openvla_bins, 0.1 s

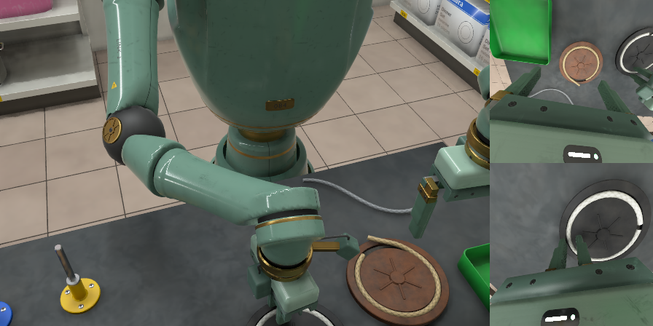R 50 212 681, 0 71 70, 39 64 -66, 19. L 284 77 614, 0 72 69, -98 13 -13, 110. Camera 650, 0 -72 -69

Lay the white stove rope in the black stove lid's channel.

127 125 126 128 128 128 43 128 128 128 128 128 128 255
